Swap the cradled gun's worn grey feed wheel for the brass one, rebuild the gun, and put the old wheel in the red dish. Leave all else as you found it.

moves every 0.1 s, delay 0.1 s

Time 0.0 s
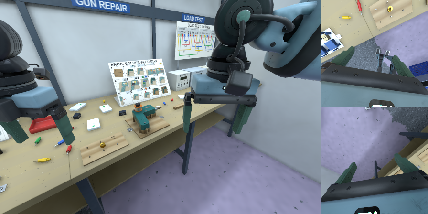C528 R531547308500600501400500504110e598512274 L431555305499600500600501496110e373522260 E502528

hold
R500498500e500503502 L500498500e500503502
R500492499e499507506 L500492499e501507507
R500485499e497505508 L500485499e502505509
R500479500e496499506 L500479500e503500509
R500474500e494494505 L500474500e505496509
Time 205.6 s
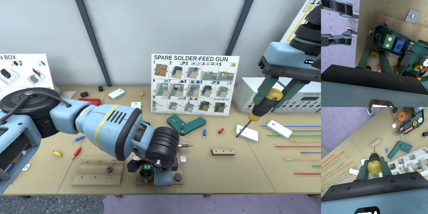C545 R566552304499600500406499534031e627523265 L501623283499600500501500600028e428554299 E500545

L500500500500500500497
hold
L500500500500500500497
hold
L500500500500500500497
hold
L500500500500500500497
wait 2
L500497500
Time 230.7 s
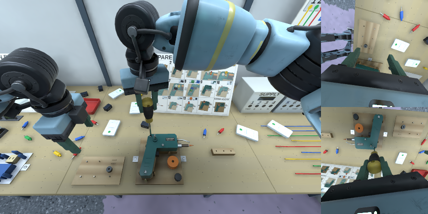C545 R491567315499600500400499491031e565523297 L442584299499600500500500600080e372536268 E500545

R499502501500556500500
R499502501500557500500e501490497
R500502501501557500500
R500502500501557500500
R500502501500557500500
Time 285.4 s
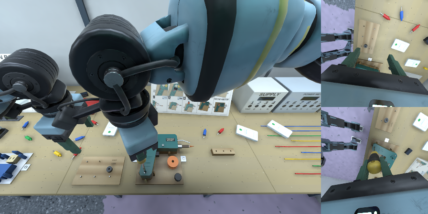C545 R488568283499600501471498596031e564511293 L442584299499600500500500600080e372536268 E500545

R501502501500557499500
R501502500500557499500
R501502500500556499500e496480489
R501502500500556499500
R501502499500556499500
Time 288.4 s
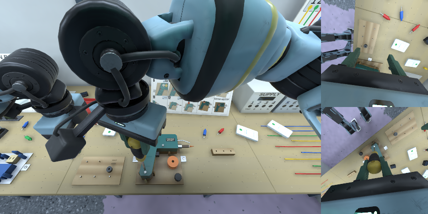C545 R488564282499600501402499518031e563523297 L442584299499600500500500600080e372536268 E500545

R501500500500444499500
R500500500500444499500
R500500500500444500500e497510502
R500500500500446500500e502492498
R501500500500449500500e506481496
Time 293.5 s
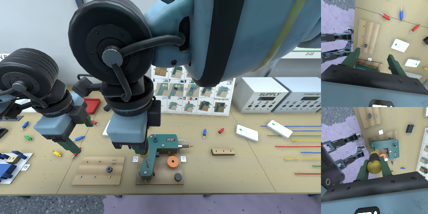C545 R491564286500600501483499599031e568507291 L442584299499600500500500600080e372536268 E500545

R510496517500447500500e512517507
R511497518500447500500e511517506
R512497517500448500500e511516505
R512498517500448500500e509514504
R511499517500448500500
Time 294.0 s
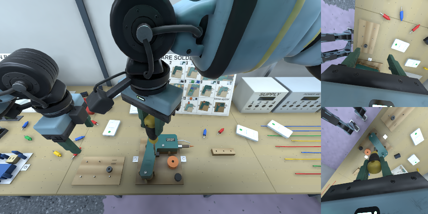C545 R497562295499600501408499539031e574516294 L442584299499600500500500600080e372535268 E500545

R510501517500448500500
R509501515500447500500
R509501513500446500500e506511502
R507502510500448500500
R505502507500451500500
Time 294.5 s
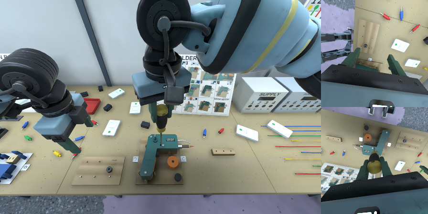C545 R502562304499600500418500443031e578524296 L442584299499600499500501600080e372535268 E500545

R503502505501462500500
R501502503501477500500
R500501500500489499500
R500500500500496499500
R500500500500499500500
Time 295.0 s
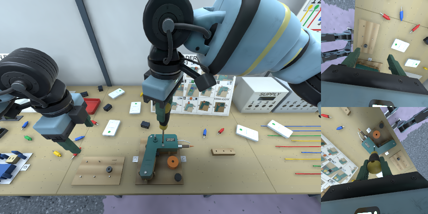C545 R503563306500600500456500410031e577527297 L442584299499600500500500600080e372535268 E500545

hold
hold
R500502500
R500504500
R500507500
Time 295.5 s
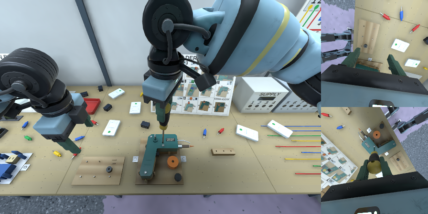C545 R503564306500600500456500410031e578528297 L442584299499600500500500600080e372535268 E500545

R501509500500501500500
R501508500500508500500
R500505500500517500500
R499502501501531500500e502493499
R499502501501543500500
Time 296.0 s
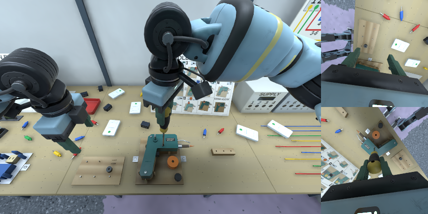C545 R504567306500600500440500420031e578528297 L442584299499600500500500600080e372535268 E500545

R500502501501552501500
R500502501501556500500
R499502501501557500500e502489497
R499502501501558500500
R500502501501558500500
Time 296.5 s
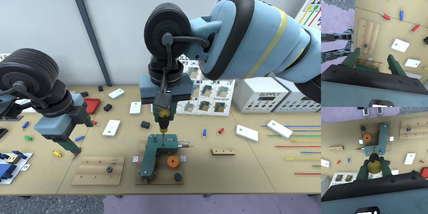C545 R503567305499600500400499497031e579524296 L442584299499600500500500600080e372536268 E500545

R500502501501557500500
R500502501501557500500e499489497
R500502501500558499500
R500502501500557499500e499487496
R501502501500557499500
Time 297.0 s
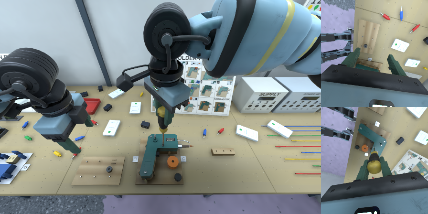C545 R503567306499600501461499592031e579518294 L442584299499600500500500600080e372536268 E500545

R501502501500558499500
R501502500500558499500e498486495
R501502500500557499500
R501502500500557499500
R501502500500557499500
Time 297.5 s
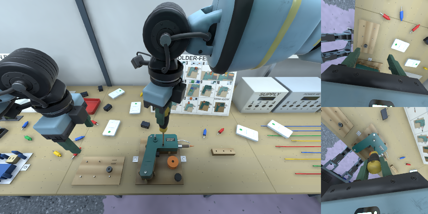C545 R503567306499600502564499577031e579511291 L442584299499600500500500600080e372535268 E500545

R501502500500557499500e496483493
R501502500500557500500
R500502499500558500500
R500502499500558500500
R500502500499557500500e494483491
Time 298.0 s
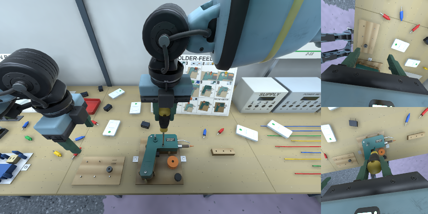C545 R503567306500600502598500479031e577503287 L441584299499600500500500600080e372536268 E500545

R500502500499557500500
R499502499500555500500
R499501499500547500500
R499499499500536501500
R499496500500515501500
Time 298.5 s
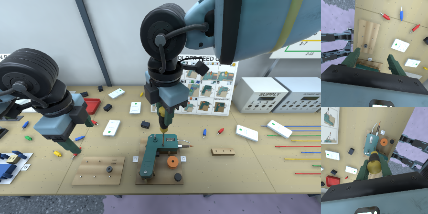C545 R504567306501600500537500407031e574495283 L442584299499600500500500600080e372536268 E500545

R500492500500493500500
R500491500500471500500
R500493500500456500500
R500496501500448500500
R500498501500444500500e504514508
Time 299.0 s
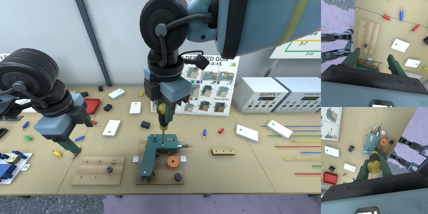C545 R503564306500600501571500430031e577499285 L442584299499600500500500600080e372536268 E500545

R500499500500443500500
R500499500500443500500
R500500500500443500500
R500500500500443500500e502513507
R499500500500444500500
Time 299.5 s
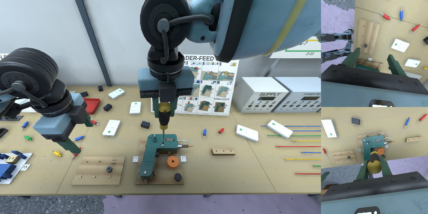C545 R503563306500600501595499530031e578507289 L442584299499600500500500600080e372535268 E500545

R499500500500444500500
R500501500500443500500
R500500500500443500500e501513505
R500500500500443500500
R499500499500443500500
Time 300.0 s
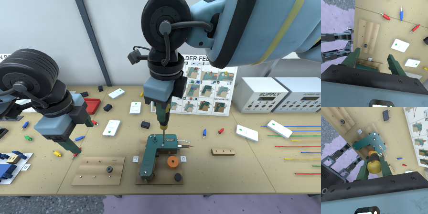C545 R503563306500600501518499598031e579515293 L442584299499600499500501600080e372536268 E500545

R500500499500443500500e500511504
R500500499500443500500
R500500500500443500500
R500500500500443500500e500510503
R500500500500443500500
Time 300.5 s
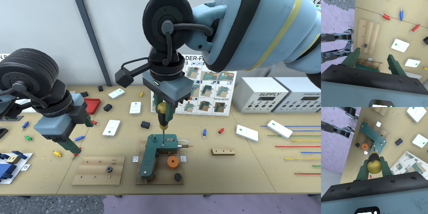C545 R503564306499600501421499561031e579521295 L442584299499600500500500600080e372536268 E500545

R500500499500443499500
R500500499500445500500
R501500500500449500500e498507502
R501500500500461500500
R500500500500476500500e500496499
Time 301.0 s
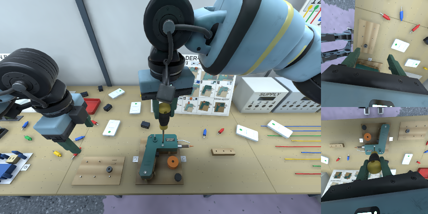C545 R503563306499600501406500465031e578526296 L442584299499600500500501600080e372535268 E500545

R500500500500488500500
hold
hold
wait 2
R500501500
R499504500
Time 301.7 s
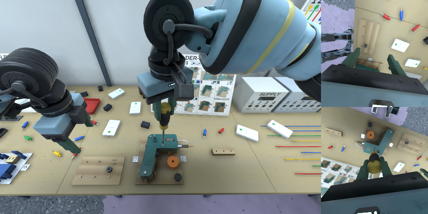C545 R504563306499600501413500451031e579525296 L442584299499600500500500600080e372535268 E500545

R499507500
R500509500500501500500
R500508500500507500500
R500505500500515500500
R500504500500529500500
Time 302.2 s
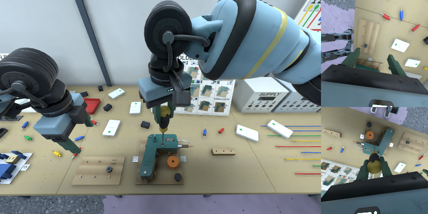C545 R503567305499600500409499458031e579526296 L442584299499600500500500600080e372535268 E500545

R499502501501541500500e501492498
R499502501501550499500
R500502501500554500500
R500502501501556500500e501490497
R500502501501556499500
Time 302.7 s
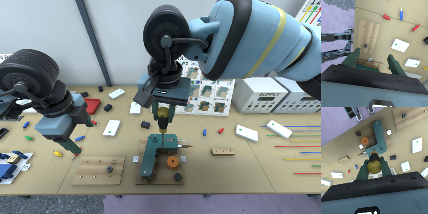C545 R503568306499600501409499542031e579522295 L442584299499600500501500600080e372536268 E500545

R500502501500556499500
R501502501500556499500e500487496
R501502501500556499500
R501502500500556499500
R501502500500556499500
